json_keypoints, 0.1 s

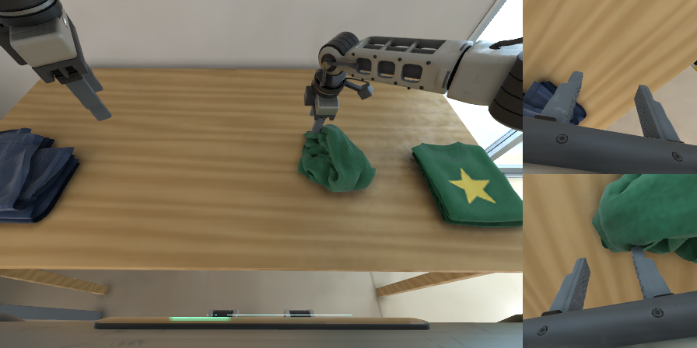R 583 -149 76, 19 0 -98, -98 1 -19, 48. L 409 264 282, 7 4 -100, -87 -49 -9, 59. Base. Head 0 56. Camera 111 0 508, 56 0 -83, 0 -100 0
{"right": {"points": [561.1, -149.7, 193.4, 616.8, -149.8, 81.8, 549.9, -149.1, 69.2]}, "left": {"points": [400.4, 258.6, 401.8, 374.9, 244.4, 278.8, 443.9, 283.2, 285.7]}, "base": [0.0, 0.0, 0.000], "head": [0.002, 0.979]}

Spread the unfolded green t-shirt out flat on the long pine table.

{"right": {"points": [565.6, -152.7, 177.2, 617.3, -152.8, 63.7, 550.2, -152.1, 53.5]}, "left": {"points": [400.5, 258.5, 401.8, 374.9, 244.3, 278.8, 443.9, 283.2, 285.6]}}
